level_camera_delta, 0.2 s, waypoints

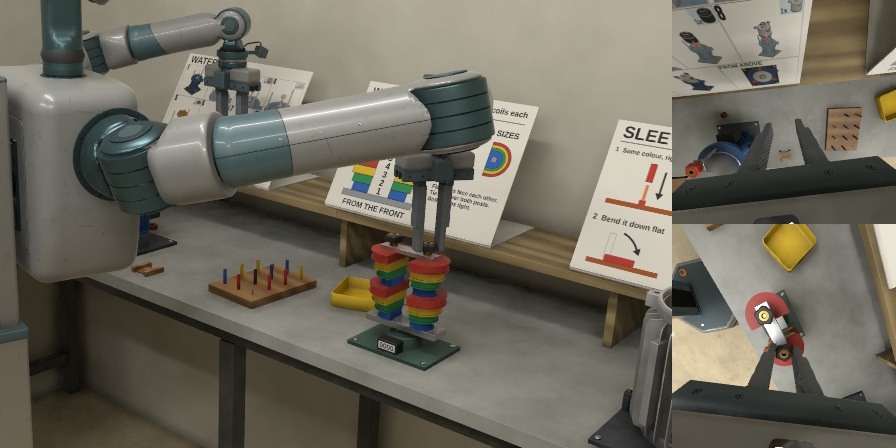R 184 499 1552, 0 100 0, 96 0 29, 30. L -217 444 2083, 0 100 0, 81 0 -59, 42. Base. Camera 707, 1 29 96, 100 -5 0

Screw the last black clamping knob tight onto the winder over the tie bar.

R500500500500508500512 L500500500500500500500 B500501500
